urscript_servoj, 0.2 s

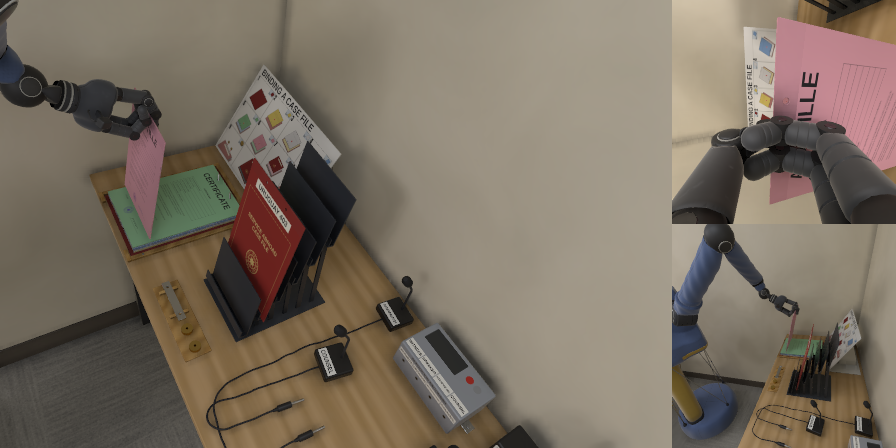R joints -18 139 7 129 -74 -30 30, 653 -666 303, 46 -73 -50, -27 43 -86, 0, tips 0 4 162, 15 -25 120, -15 -25 120. Torso joints 575. Base. Camera -248 -946 1014, 67 -13 -73, -1 -98 18
servoj([-0.3205, 2.4237, 0.1169, 2.2601, -1.2986, -0.5220, 0.5293])
rq_move(255)
set_thumb([0.000, 0.004, 0.162])
set_index([0.015, -0.025, 0.120])
set_middle([-0.015, -0.025, 0.120])
set_torso([0.575])
set_base([0.000, 0.000, 0.0000])

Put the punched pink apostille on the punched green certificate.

servoj([-0.3153, 2.4204, 0.1184, 2.2580, -1.2965, -0.5131, 0.5197])
set_thumb([0.000, 0.018, 0.151])
set_index([0.015, -0.026, 0.121])
set_middle([-0.015, -0.027, 0.121])
set_base([0.000, 0.000, 0.0001])
